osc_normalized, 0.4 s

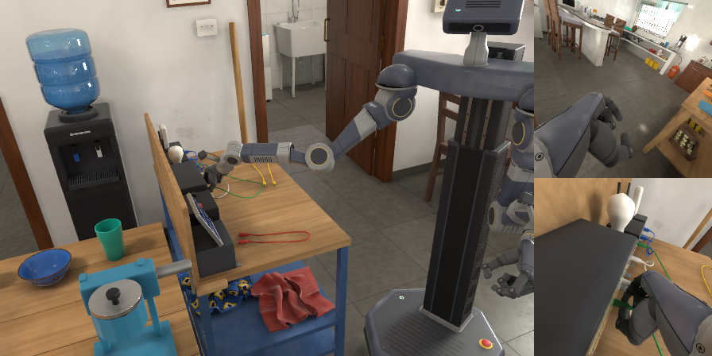R 507 -732 42, 37 -15 -92, -38 -93 0, 0, tips 16 36 106, 18 57 109, 6 45 62, -10 43 56, -22 42 51. L 449 269 152, 58 -58 -57, -71 -70 0, 12, tips 17 -28 107, 18 -67 107, 6 -43 74, -10 -40 66, -22 -40 59. Base. Camera 1265 476 815, -59 -66 -46, -73 68 -6

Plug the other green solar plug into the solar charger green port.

[-0.013, 0.003, -0.012, 0.000, 0.000, 0.000, 1.00, 0.000, 0.000, 0.000, 0.000, 0.000, 0.000, 0.000, 0.000, 0.000, 0.000, 0.000, 0.000, 0.000, 0.000, 0.000, -0.002, 0.001, 0.000, 0.000, 0.000, 0.000, 0.73, 0.000, 0.000, 0.000, 0.000, 0.000, 0.000, 0.000, 0.000, 0.000, 0.000, 0.000, 0.000, 0.000, 0.000, 0.000, 0.000, 0.000, 0.000]
